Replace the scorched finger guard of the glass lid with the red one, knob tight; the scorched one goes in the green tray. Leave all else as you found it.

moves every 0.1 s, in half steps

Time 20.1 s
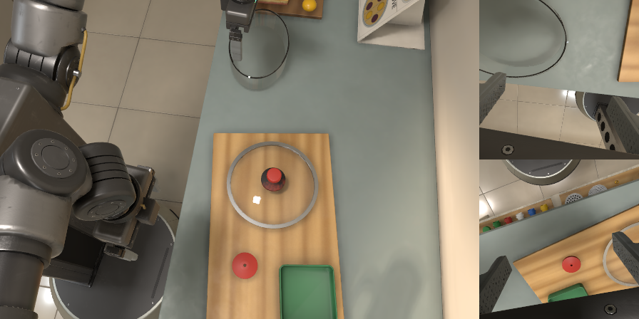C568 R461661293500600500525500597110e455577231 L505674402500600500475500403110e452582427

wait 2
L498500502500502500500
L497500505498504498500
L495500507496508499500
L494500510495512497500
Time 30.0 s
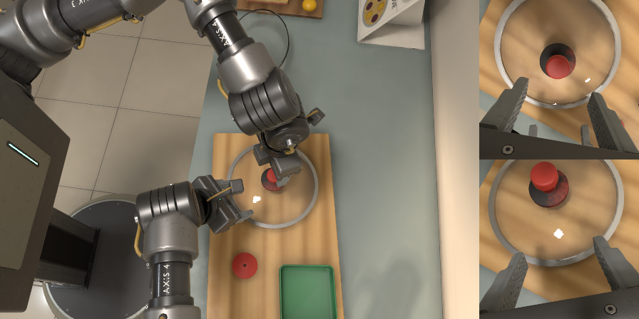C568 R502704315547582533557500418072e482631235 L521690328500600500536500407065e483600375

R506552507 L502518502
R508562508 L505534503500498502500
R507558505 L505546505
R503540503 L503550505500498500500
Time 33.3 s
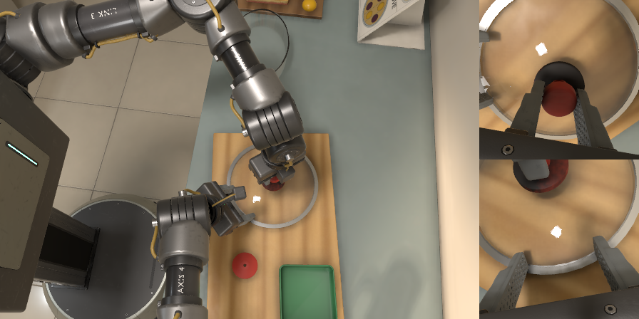C568 R503719317548581533557500418072e482644236 L522709330501600500582499558032e489619377

L500502500500376502500e500500500
L500502500498376502500e500500500
L502502500498376502500e500496498
L502502500498376500500
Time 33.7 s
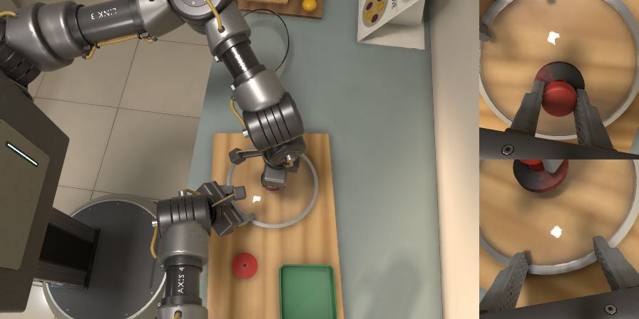C568 R503719317548581533557500418072e482644236 L522709330500600501506499600032e489619377

L502502500498374500500e500502502
L502502500498376500500e498496502
L502502500498376500500e498496502
L502502500498376500500e500502502
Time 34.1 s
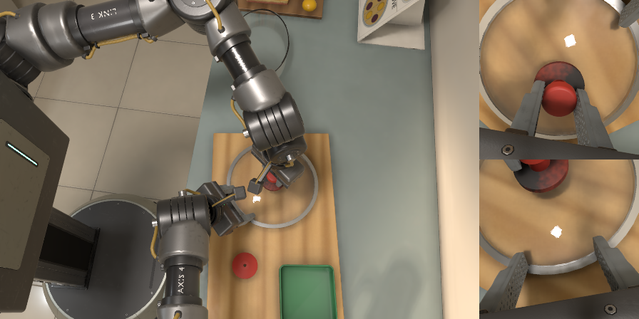C568 R503719317548581533557500418072e482644236 L522709330500600501426500567032e489619377

L502502500498374500500e501504504
L502502500500374500500e500500500
L502502500500376500500e499502506
L502502500500378500500e500500500
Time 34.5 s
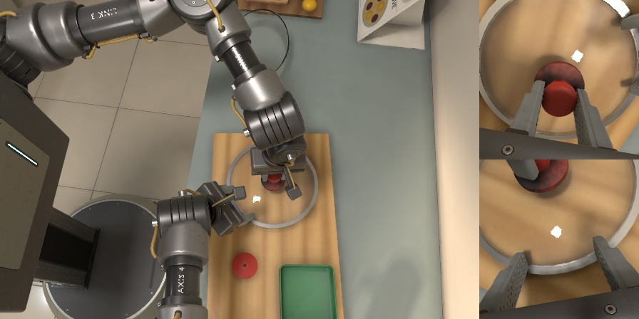C568 R503719317548581533557500418072e482644236 L522709330500600500401500483032e489619377

L502502500500376500500e500502502
L502502500500376500500e500498500
L502502500500376500500
L502502500500376500500e500504502
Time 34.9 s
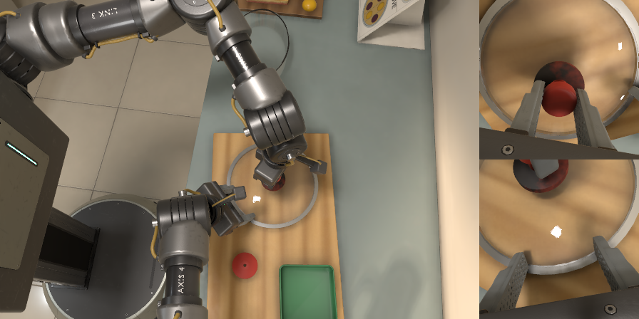C568 R503719317548581533557500418072e482643236 L522709330500600500452500412032e490620378

L502502500500384500500e500500500
L502502500500426500500
L502502500500472500500
hold
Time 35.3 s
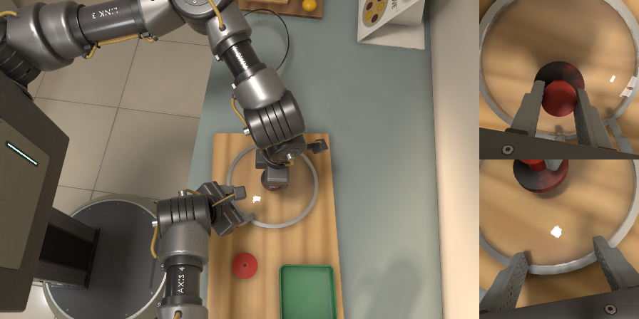C568 R503719317548581533557500418072e482643236 L522709330500600500494500400032e490620378

hold
L502502500500500500511
hold
hold
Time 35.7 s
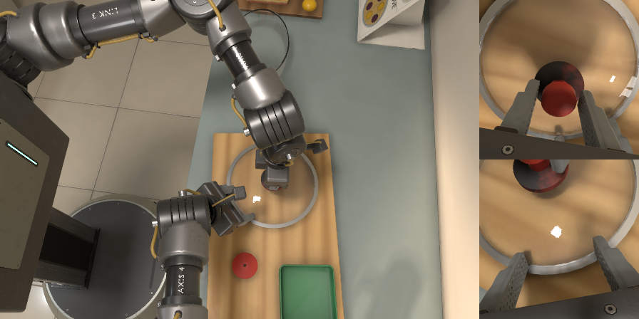C568 R503719317548581533557500418072e482643236 L522709330500600500494500400043e490620378

hold
L502500500500508500500
L502500500500550500500
L502502502500596500500e496478491
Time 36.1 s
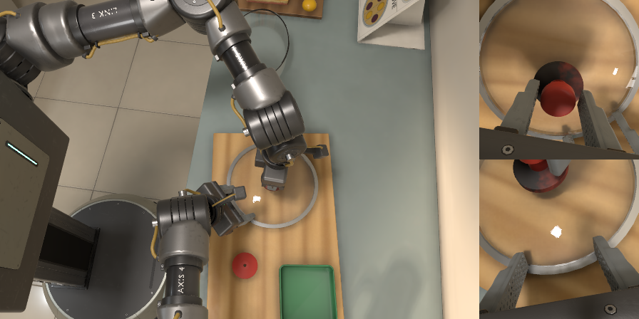C568 R503719317548581533557500418072e482643236 L522709330500600500470500405043e490620377

L502502502500620500500
L500500500500622500500
L500500500500624500500e493472487
L502502502500624500500
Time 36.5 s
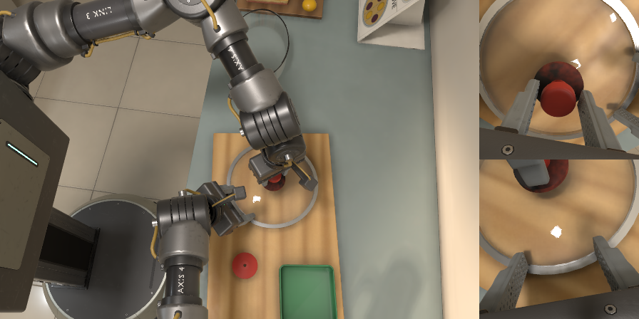C568 R503719317548581533557500418072e482644236 L522709330500600500407500462043e488614375

L502500502500624500500
L502500500500624500500e498490492
L502502500500624500500e502502498
L502504500500624500500
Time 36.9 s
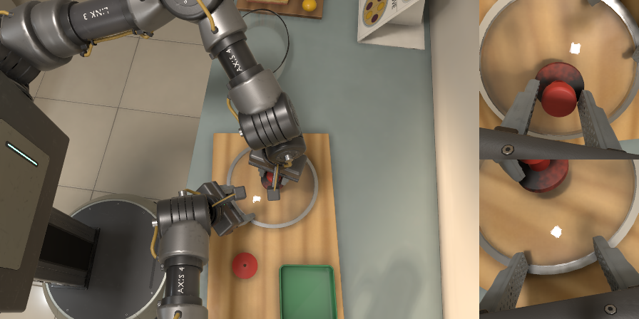C568 R503719317548581533557500418072e482644236 L522709330500600500413500549043e488611374

L502502502500624500500e500500500
L502500500500624500500e500502502
L502502500500626500500
L502502500500624500500e500500500
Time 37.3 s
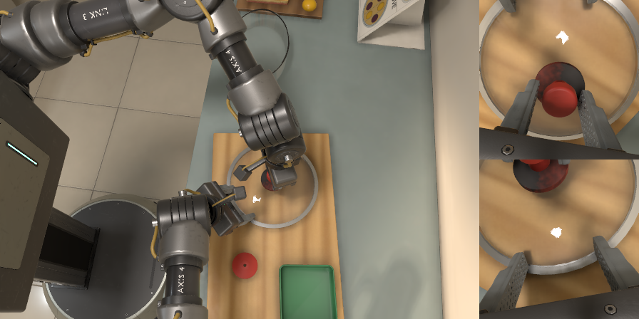C568 R503719317548581533557500418072e482644236 L522709330500600501484499599043e488611373

L502500500498624500500
L502502502498624500500e499500506
L502502502500624500500e500502502
L502502502500622500500e500502502
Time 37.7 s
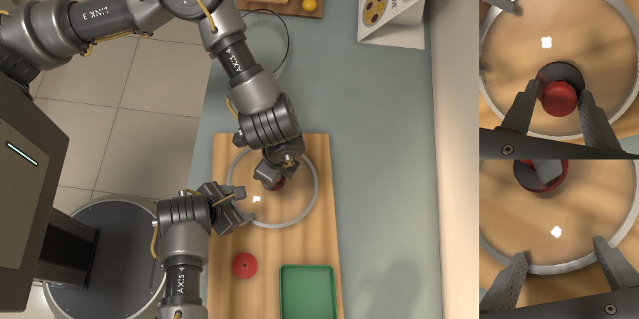C568 R503719317548581533557500418072e482644236 L522709330500600500567500574043e488611373

L502500500500624500500e500502502
L500500500500624500500e500502502
L500502500500624500500e500500500
L502502500500626500500e500500500
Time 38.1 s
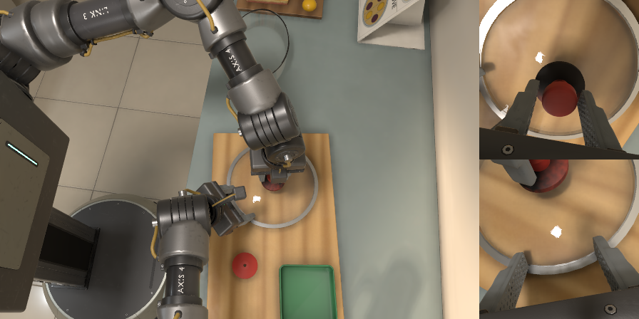C568 R503719317548581533557500418072e482644236 L522709330500600500600500493043e488611373

L502502500500626500500
L502502500500614500475
L502500500500574500500
hold
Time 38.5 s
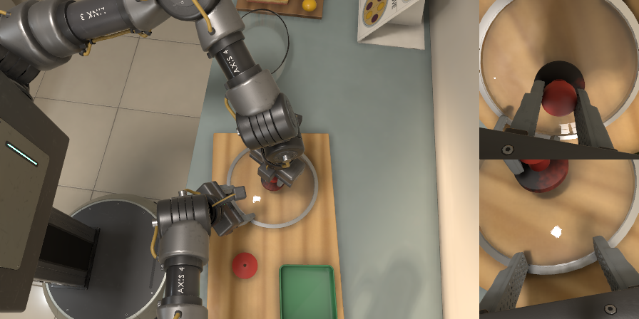C568 R503719317548581533557500418072e482644236 L522709330501600500575500433032e487609372

hold
L502500502500492502500
L502500502500450502500
L502500502500404500500
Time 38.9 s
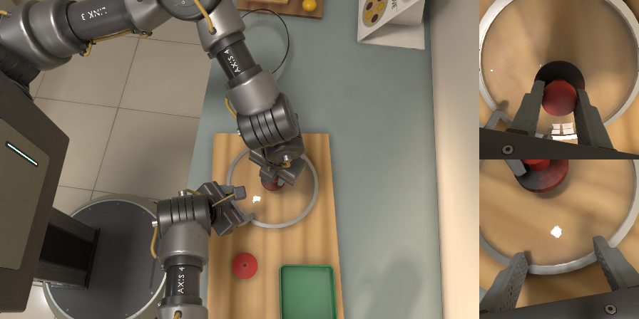C568 R503719317548581533557500418072e482644236 L522709330500600500588500452032e487610372

L502500502500380500500
L502500502500376500500
L502500502500376500500
L502500500500376500500
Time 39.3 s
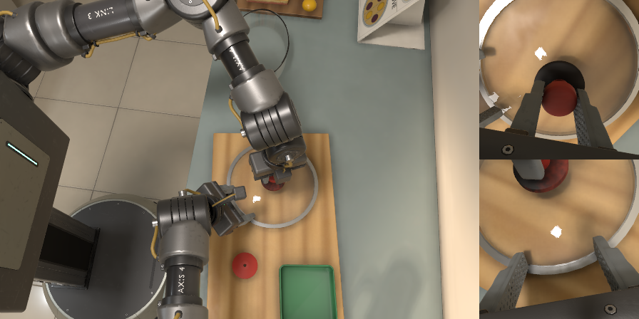C568 R503719317548581533557500418072e482643236 L522709330500600500592500538032e489615375

L500500500500374500500
L500500500500376500500e502514508
L500500500500378500500e501506504
L500500500500376500500e500500500
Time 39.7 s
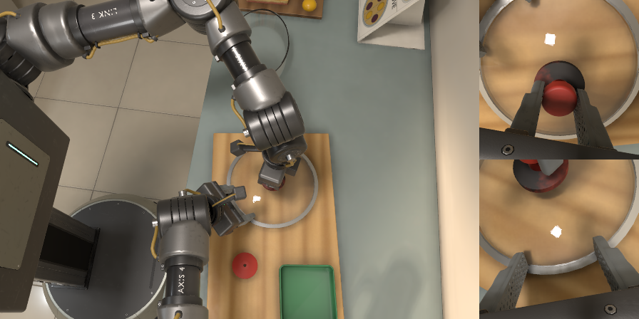C568 R503719317548581533557500418072e482643236 L522709330500600500517500599032e489619377

L500500500500378500500e500502502
L500500500500376500500e498496502
L500500498500376500500e500500500
L500500498500374500500e500498498
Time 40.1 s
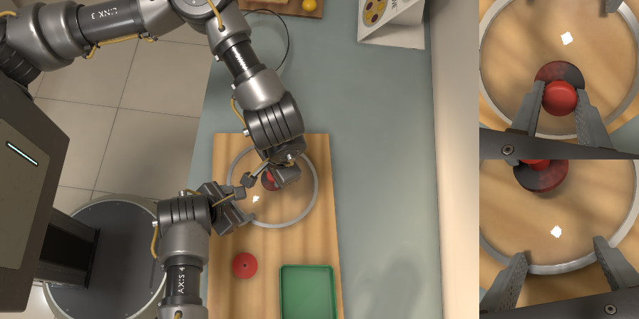C568 R503719317548581533557500418072e482643236 L522709330500600500442500582032e489619377

L500500498500376500500e500500500
L500500498500376500500e498496502
L500500498500376500500e500502502
L502500498500374500500e500500500
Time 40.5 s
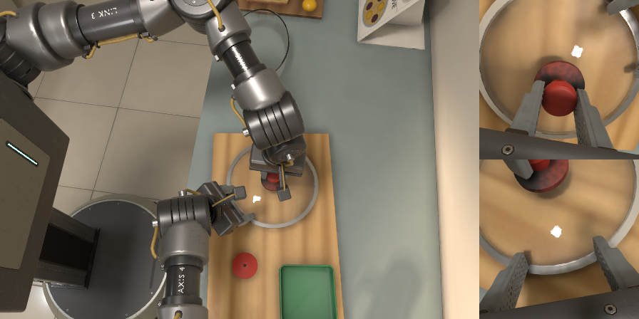C568 R503719317548581533557500418072e482643236 L522709330500600501400500505032e489619377

L502500498498376500500e500502502
L502500498500378500500e498498502
L502500498500378500500e500498498
L502500498500378500500e500498498
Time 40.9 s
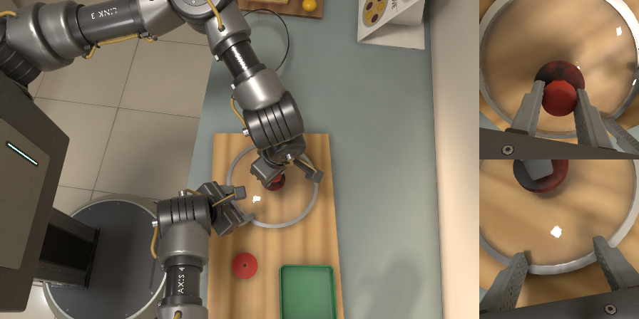C568 R503719317548581533557500418072e482644236 L522709330500600500433500426032e489619377

L502500498500376500500
L502500498500384500500
L502500500500424500500
L502500500500470500500
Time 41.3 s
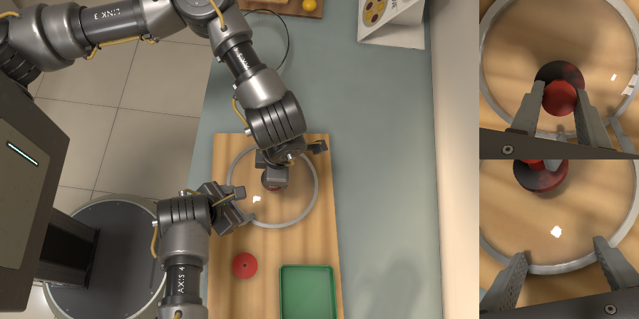C568 R503719317548581533557500418072e482643236 L522709330500600500493500400032e490622378

hold
hold
L502500500500500500500
hold
L502500500500500500511
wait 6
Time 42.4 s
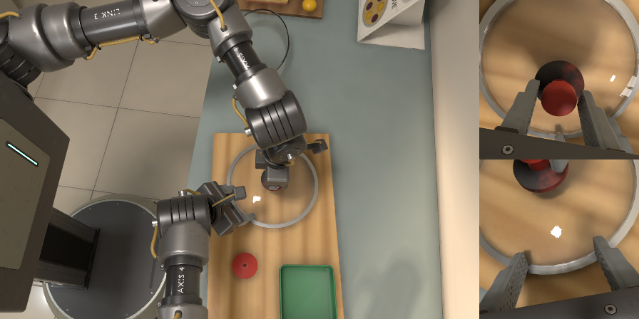C568 R503719317548581533557500418072e482644236 L522708330500600500494500400043e490622378

L502502500
L502502500500526500500e498488498
L502502502500574500500
L502500502500610500500
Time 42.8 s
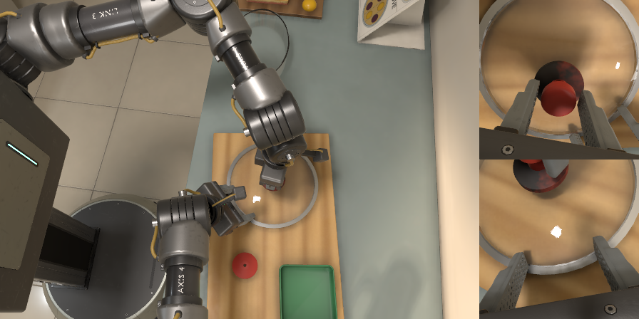C568 R503719317548581533557500418072e482644236 L522709330500600500461500408043e490620378

L502502500500622500500e495474489
L502502500500624500500
L502502500500624500500
L502500500500624500500e493472487
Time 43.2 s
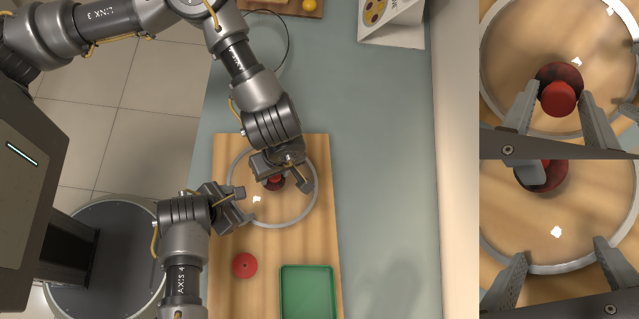C568 R503719317548581533557500418072e482644236 L522709330500600500404500473043e489615376

L502500502500624500500
L502500502500624500500
L502502500500624500500e497488495
L500502500500624500500e500500500
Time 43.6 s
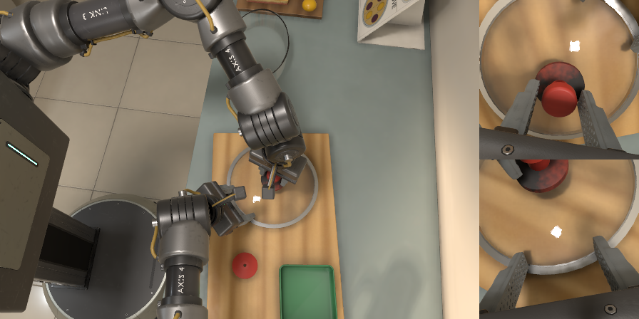C568 R503719317548581533557500418072e482644236 L522709330500600500419500559043e487611373

L502502500500624500500
L502502502500624500500e500500502
L502500500500622500500e501504506
L502502502500622500500
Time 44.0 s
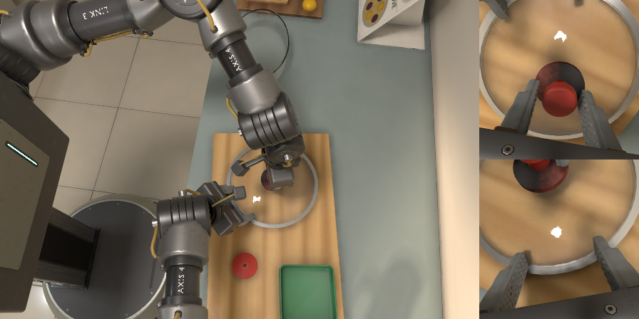C568 R503719317548581533557500418072e482644236 L522709330500600500495500600043e488611374

L502502500500622500500e500502500
L502500500500624500500
L502500502500624500500e500502502
L502500500500626500500e500502502
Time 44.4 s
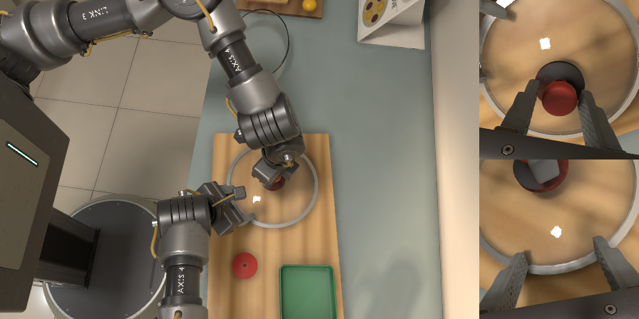C568 R503719317548581533557500418072e482644236 L522708330500600500575500566043e487610373

L502502500500624500500e500502502
L502502500500624500500e500502502
L500502500500624500500e500500502
L500502502500598502475e501506506
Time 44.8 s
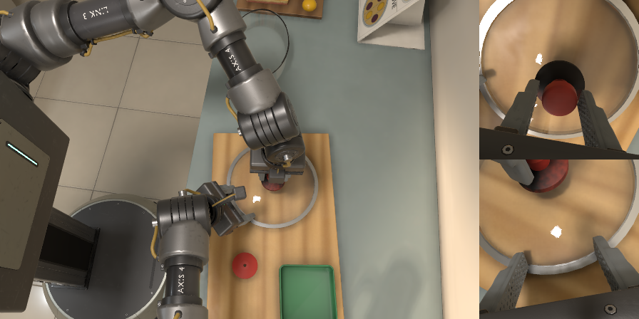C568 R503719317548581533557500418072e482644236 L522709330501600500599499484043e488611374

L502502502500552502500
hold
L502502500500500500500
L502502500500472500500
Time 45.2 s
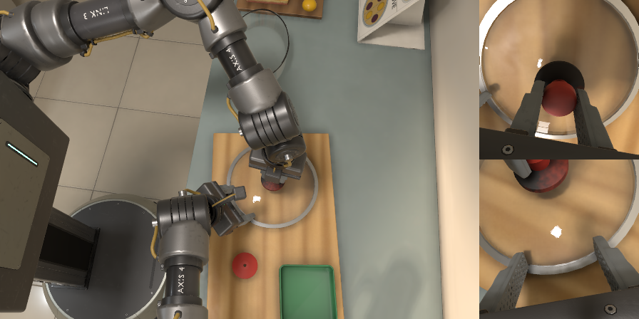C568 R503719317548581533557500418072e482644236 L522709330500600500596500473032e488612374

L502502500500424500500
L502502500500388500500
L502502500500378500500
L502502500500376500500
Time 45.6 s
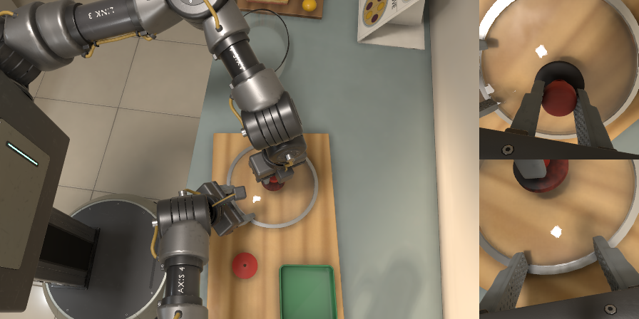C568 R503719317548581533557500418072e482644236 L522708330500600500587500549032e489616376

L500502500500378500500
L500502500500376500500e501508506
L500502500500376500500
L500502500500376500500e500498498
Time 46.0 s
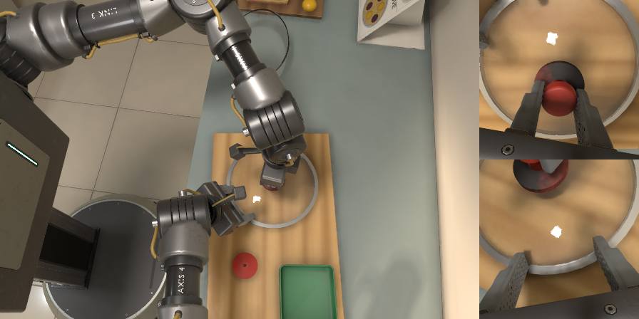C568 R503719317548581533557500418072e482644236 L522708330500600500516500599032e489619377

L500502500500376500500e500498498
L500502500500376500500e500496498
L500502500500376502500e502504498
L500502500500376502500e500498498
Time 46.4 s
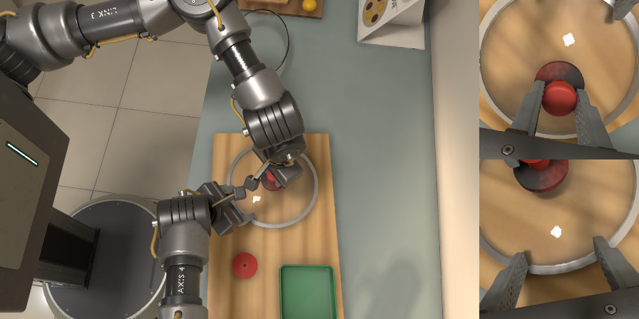C568 R503719317548581533557500418072e482644236 L522708330500600500433500574032e489619377

L500502500500376500500e500498498
L502502500500376500500e500500500
L502502500500376502500e500504502
L502502500500376500500e500500500
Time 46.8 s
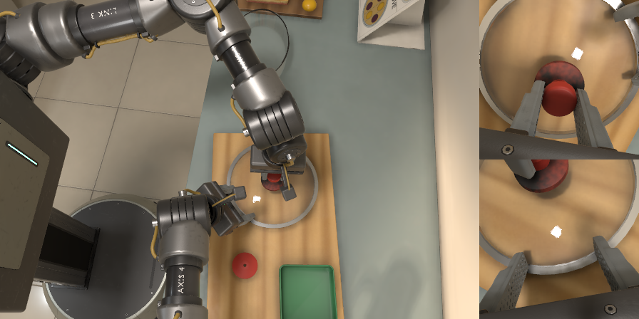C568 R503719317548581533557500418072e482644236 L522708330500600500400500495032e489619377

L502502500500376500500e498496502
L502502500498374500500e500502502
L502502500500376500500e500502502
L502502500500376500500e500504502
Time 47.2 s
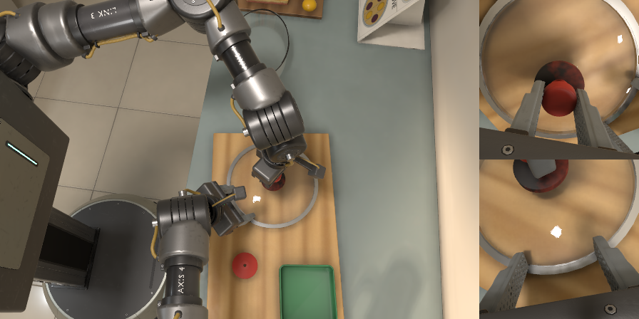C568 R503719317548581533557500418072e482644236 L522708330500600500442500418032e489619377

L502502500500376500500
L502502500500404500500
L502502500500450500500
hold
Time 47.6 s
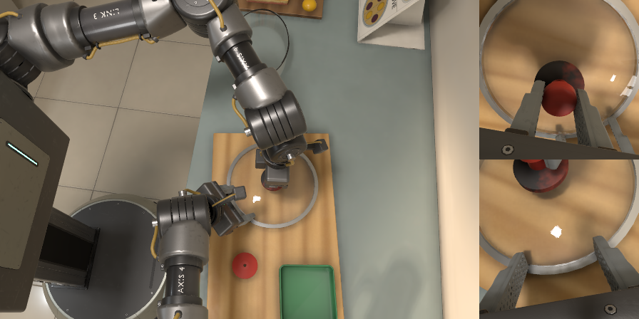C568 R503719317548581533557500418072e482644236 L522708330500600500494500400032e490622378

hold
hold
hold
L502502500500500500511
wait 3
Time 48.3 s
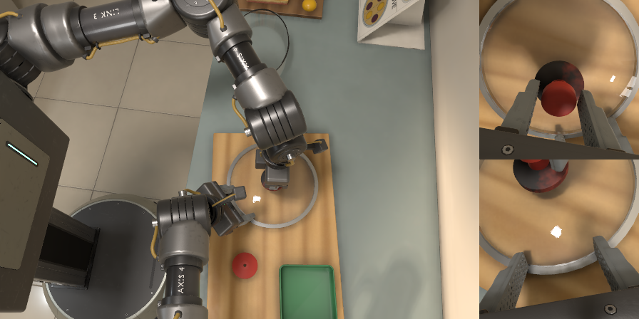C568 R503719317548581533557500418072e482644236 L522708330500600500494500400043e490622378

L502502500500508500500
L502502500500550500500e497484497
L502500500500596500500
L502500500500618500500
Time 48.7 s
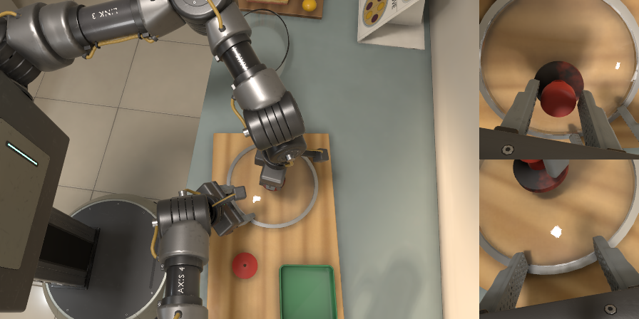C568 R503719317548581533557500418072e482644236 L522708330500600500461500408043e489619377

L502500502500624500500e494474493
L502502502500626500500
L502500500500624500500e493470487
L500502500500624502500
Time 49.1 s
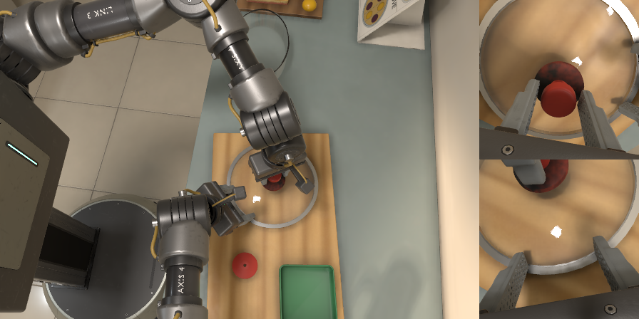C568 R503719317548581533557500418072e482644236 L522709330500600500404500473043e488614375

L502500500500624500500
L502502500500622500500e497488495
L502500502500624500500e500498498
L502502502500626500500
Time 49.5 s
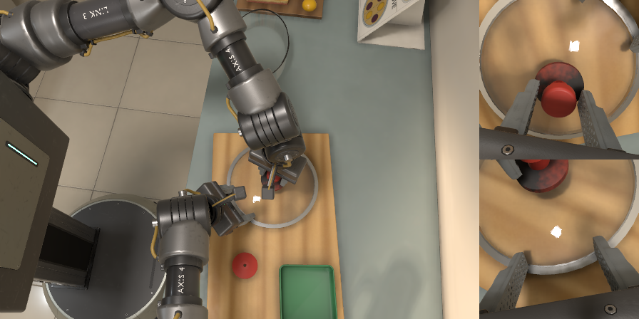C568 R503719317548581533557500418072e482644236 L522708330500600500419500559043e488611373

L502502502500622500500e500502502
L502502500500624500500
L502502500500622500500e500500500
L502500500500624500500e501504504
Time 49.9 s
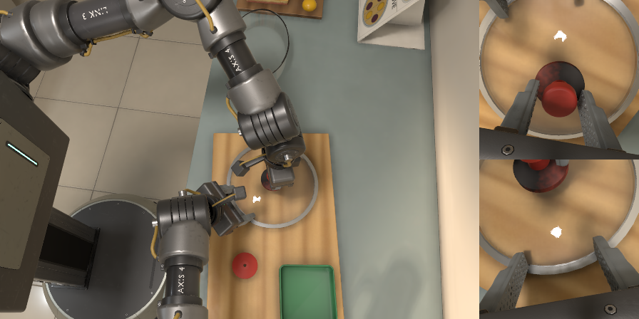C568 R503719317548581533557500418072e482644236 L522708330500600500495500600043e487610373

L502500500500624500500
L502502500500624500500e500502502
L500502500500624500500
L502502502500624500500e500500502
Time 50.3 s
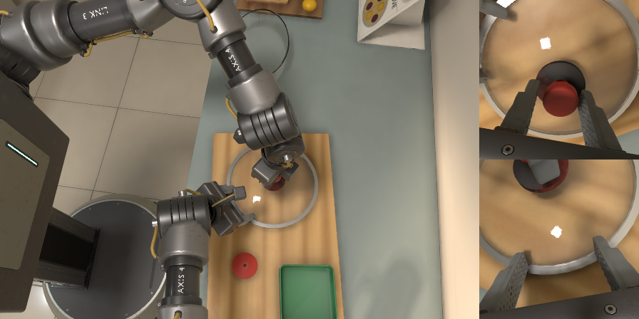C568 R503719317548581533557500418072e482644236 L522709330501600500575499567043e487610373

L502500502500626500500e501504504
L502502502500624502500
L502502500500614502475e500502500
L502500500500572500500
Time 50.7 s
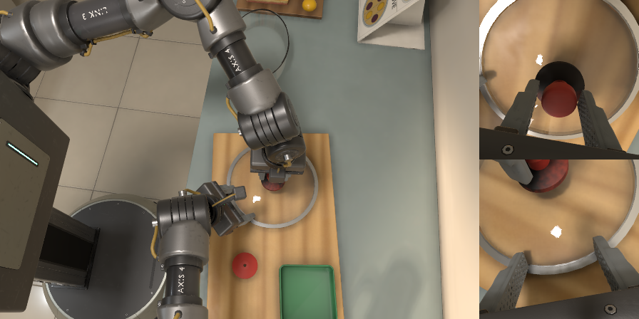C568 R503719317548581533557500418072e482644236 L522708330500600500599500485043e487610373

L502502500500530500500
hold
L502502502500492500500
L502502502500450500500
